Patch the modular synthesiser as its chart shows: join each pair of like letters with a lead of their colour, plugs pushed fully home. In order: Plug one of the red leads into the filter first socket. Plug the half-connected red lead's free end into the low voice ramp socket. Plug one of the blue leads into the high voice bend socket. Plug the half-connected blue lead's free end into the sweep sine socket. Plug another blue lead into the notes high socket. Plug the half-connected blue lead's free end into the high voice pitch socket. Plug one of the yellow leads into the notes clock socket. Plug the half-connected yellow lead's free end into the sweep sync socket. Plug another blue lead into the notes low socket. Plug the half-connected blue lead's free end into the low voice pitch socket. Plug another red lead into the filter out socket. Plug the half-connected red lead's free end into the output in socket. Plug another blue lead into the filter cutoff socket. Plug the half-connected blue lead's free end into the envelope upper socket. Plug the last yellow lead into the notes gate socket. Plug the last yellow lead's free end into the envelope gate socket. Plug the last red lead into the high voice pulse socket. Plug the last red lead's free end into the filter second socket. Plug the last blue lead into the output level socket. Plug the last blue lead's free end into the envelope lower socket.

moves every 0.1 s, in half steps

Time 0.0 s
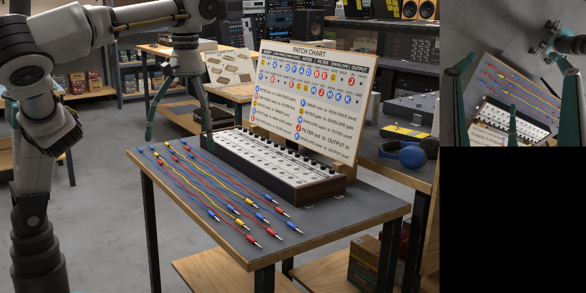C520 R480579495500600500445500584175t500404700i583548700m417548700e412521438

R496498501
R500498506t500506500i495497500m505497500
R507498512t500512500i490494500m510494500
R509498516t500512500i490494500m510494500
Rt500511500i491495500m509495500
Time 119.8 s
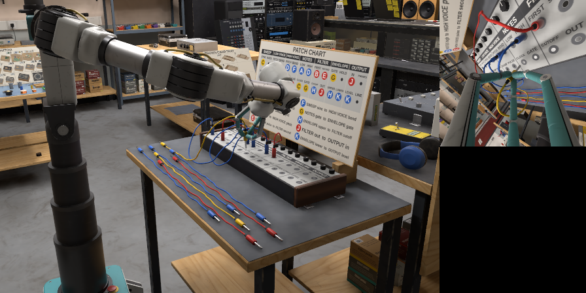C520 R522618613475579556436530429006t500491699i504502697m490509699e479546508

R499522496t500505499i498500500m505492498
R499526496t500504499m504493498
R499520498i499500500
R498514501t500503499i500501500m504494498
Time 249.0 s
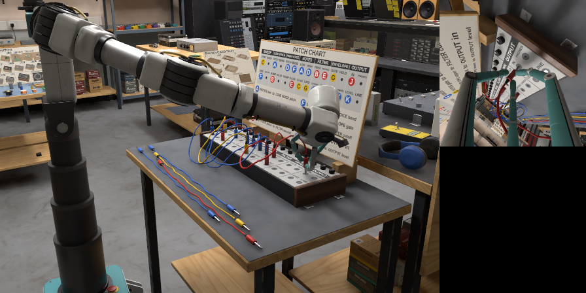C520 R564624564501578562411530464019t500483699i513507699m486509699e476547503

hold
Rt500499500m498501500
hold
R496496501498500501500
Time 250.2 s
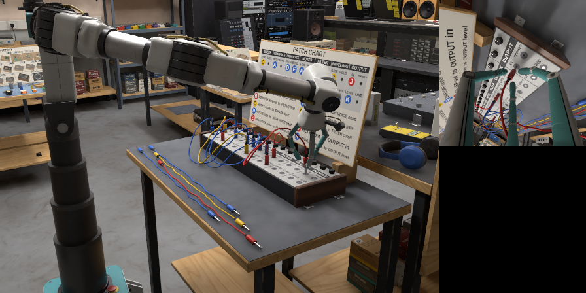C520 R564624565500592540411518458031t500478699i519510699m481511699e480537507

R496474517455500501500
R496474517457500500500
R495474515459500499500
R494476513463500500500t500502500i498499500m502499500
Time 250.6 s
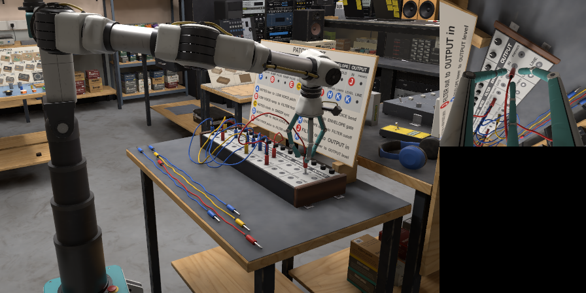C520 R564620566500599513411506454031t500478699i519510699m481511699e485529515

R496480510470500499500t500503499i496498499m503498499
R497484510477500501500t500507498i491495497m508495497
R496490506485500500500t500500501i499500500m501500500
Rt500502500i497498500m504498500
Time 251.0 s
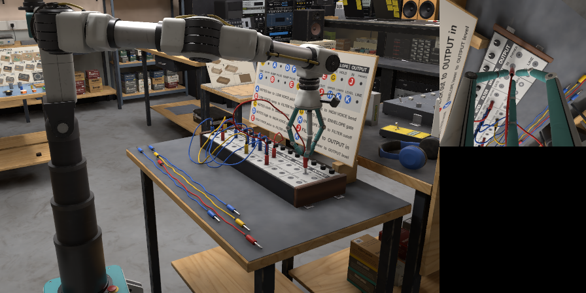C520 R564618567500600501411500454021t500482699i514508698m486508698e487526523

Rt500498501i504502502m497502502
R496496501
Ri503502501
hold
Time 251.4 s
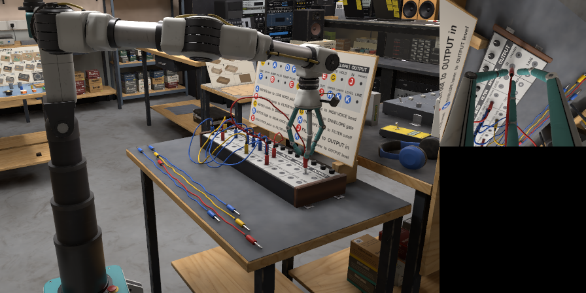C520 R564618567500600500411500454024t500482699i516509700m484510699e487525523

hold
R495496504t500501500i498499500m501499500
R495496509t500504500i495498500m504497500
hold
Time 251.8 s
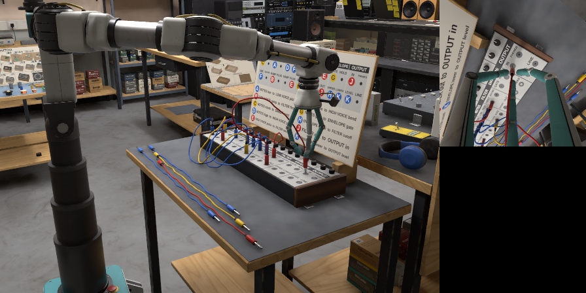C520 R564618567500600500411500454019t500484699i513508700m486508699e487525523

Rt500504500i496497500m504498500
R499496498t500504500i496497500m504498500
R501498493t500504500i496497500m504498500
R502508495t500504500i495498500m504498500
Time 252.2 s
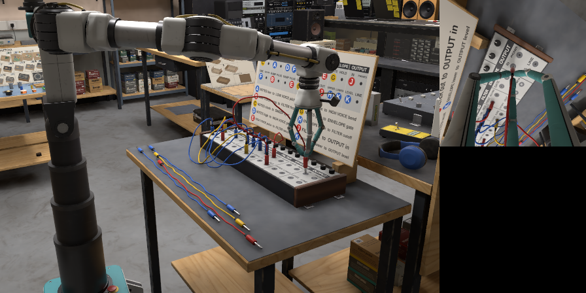C520 R564618567500600500411500454008t500489699i508504700m491505699e487526524

R501520497t500504500i495498500m504498500
R498530501t500499500i495497500m500499500
R496534501t500502499i498498499m502498499
R496538500t500507498i493495497m508495497
